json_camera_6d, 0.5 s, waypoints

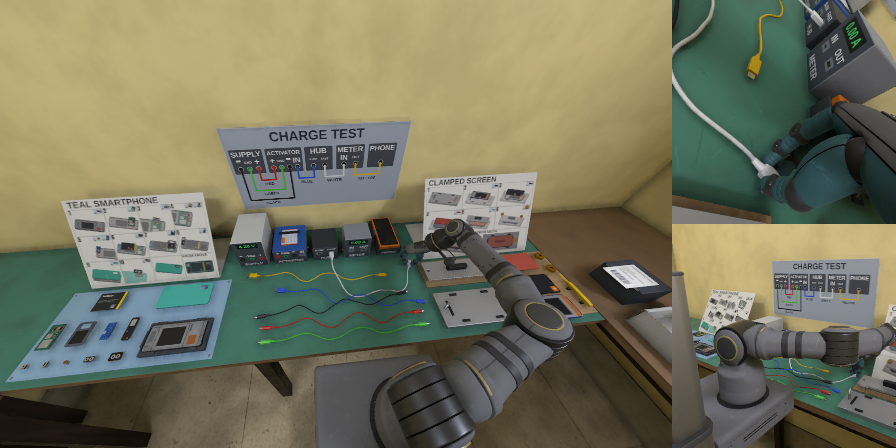R 271 143 831, 0 72 69, -95 -21 22, 7, tips 13 29 104, 20 49 106, 5 48 105. Base. Head -6 44. Camera 693, 0 -72 -70
{"arm": {"position": [0.271, 0.143, 0.831], "rotation": [-0.304, 0.661, -0.686, -0.953, -0.213, 0.216], "gripper": 0.007, "thumb": [0.013, 0.029, 0.104], "index": [0.020, 0.049, 0.106], "middle": [0.005, 0.048, 0.105]}, "base": [0.000, 0.000, 0.000], "head": [-0.101, 0.769]}

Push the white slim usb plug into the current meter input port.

{"arm": {"position": [0.271, 0.138, 0.822], "rotation": [-0.304, 0.662, -0.685, -0.953, -0.212, 0.218], "gripper": 0.000, "thumb": [0.016, 0.053, 0.093], "index": [0.018, 0.039, 0.103], "middle": [0.005, 0.037, 0.100]}, "base": [0.000, 0.000, 0.000], "head": [-0.100, 0.769]}
